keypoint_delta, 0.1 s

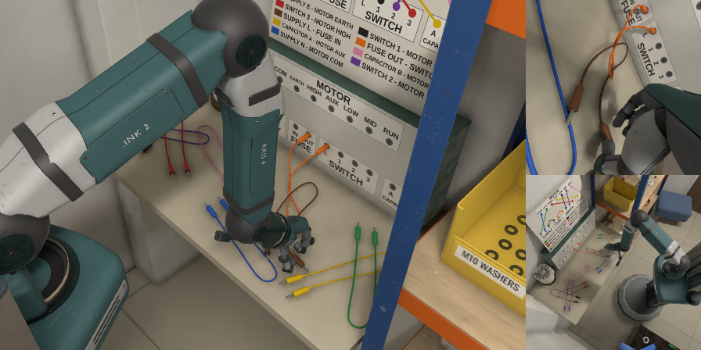R 84 910 697, 27 95 -15, 50 0 87, 12, tips 18 28 106, 18 66 107, 7 43 74. Base. Camera 1717, 1 70 72, 100 -1 0

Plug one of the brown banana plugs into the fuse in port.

R499503500499499496503499504t500500500i500500500m500500500 B500500500
